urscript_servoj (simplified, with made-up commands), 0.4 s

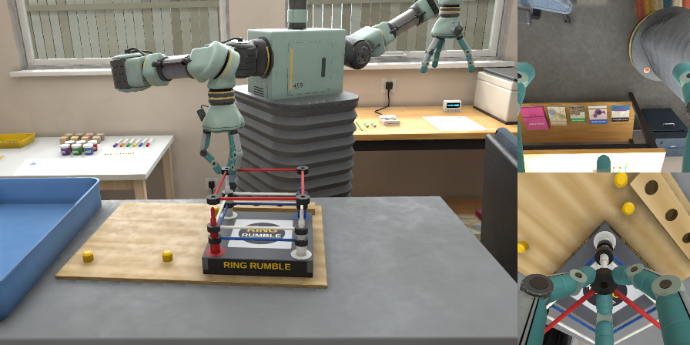R joints 82 78 -75 114 -128 115 106, 405 -406 171, 7 -1 -100, 32 95 1, 20, tips 0 -18 146, 15 9 146, -15 10 146. L joints -6 114 33 125 -96 119 -85, 300 395 328, 0 -1 -100, 0 -100 1, 142, tips 0 82 147, 71 -41 147, -71 -41 147. Torso joints 341. Base. Camera 1346 -809 528, -83 43 -34, 47 88 -2
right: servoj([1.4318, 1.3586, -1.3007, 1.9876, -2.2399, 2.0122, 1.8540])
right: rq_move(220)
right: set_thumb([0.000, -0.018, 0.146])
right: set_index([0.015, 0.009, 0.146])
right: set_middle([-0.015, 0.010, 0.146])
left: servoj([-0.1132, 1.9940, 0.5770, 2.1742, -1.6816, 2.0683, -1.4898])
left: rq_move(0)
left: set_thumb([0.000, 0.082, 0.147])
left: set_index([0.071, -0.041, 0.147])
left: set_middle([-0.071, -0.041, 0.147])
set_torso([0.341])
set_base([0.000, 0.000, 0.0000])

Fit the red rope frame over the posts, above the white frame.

right: servoj([1.3973, 1.3589, -1.3030, 1.9888, -2.2388, 1.9742, 1.8844])
right: rq_move(246)
right: set_thumb([0.001, 0.002, 0.135])
right: set_index([-0.010, -0.006, 0.129])
right: set_middle([0.010, -0.006, 0.129])
left: servoj([-0.1142, 1.9941, 0.5773, 2.1738, -1.6813, 2.0674, -1.4898])
set_base([0.000, 0.000, 0.0001])
